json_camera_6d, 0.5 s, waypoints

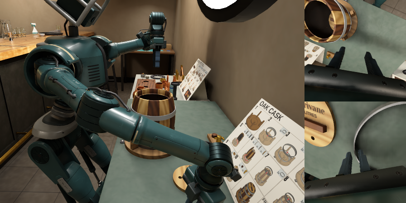R 116 300 611, -18 80 57, 47 58 -66, 18. L 19 -178 1027, -1 98 20, -15 -20 97, 52. Base. Camera 531, 4 -93 -36
{"right": {"position": [0.116, 0.300, 0.611], "rotation": [0.866, -0.152, 0.477, 0.469, 0.582, -0.665], "gripper": 0.018}, "left": {"position": [0.019, -0.178, 1.027], "rotation": [-0.989, 0.015, -0.149, -0.149, -0.196, 0.969], "gripper": 0.052}, "base": [0.000, 0.000, 0.000]}

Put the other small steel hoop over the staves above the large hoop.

{"right": {"position": [0.114, 0.309, 0.618], "rotation": [0.866, -0.159, 0.474, 0.471, 0.578, -0.667], "gripper": 0.000}, "left": {"position": [0.019, -0.178, 1.027], "rotation": [-0.989, 0.015, -0.149, -0.149, -0.197, 0.969], "gripper": 0.052}, "base": [0.000, 0.000, 0.000]}
